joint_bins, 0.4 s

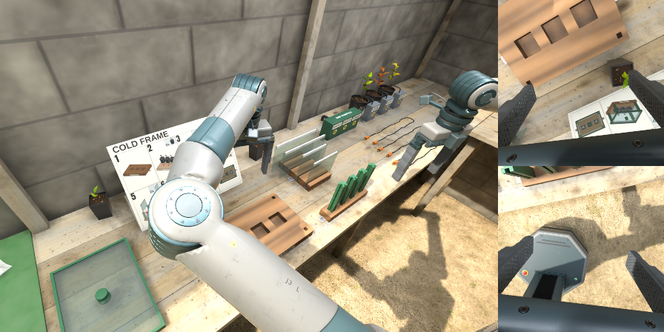R joints 118 37 -89 112 -62 98 -104, 498 -158 1134, 0 0 -100, 0 -100 0, 128. L joints 116 44 -102 83 -72 98 -141, 654 332 1093, 0 0 -100, 0 100 0, 128. Torso joints 645. Base. Camera 138 515 1612, 69 -27 -67, -30 -95 7

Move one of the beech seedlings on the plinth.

127 127 128 126 128 128 127 255 127 128 128 126 128 128 126 255 128 133 131 130
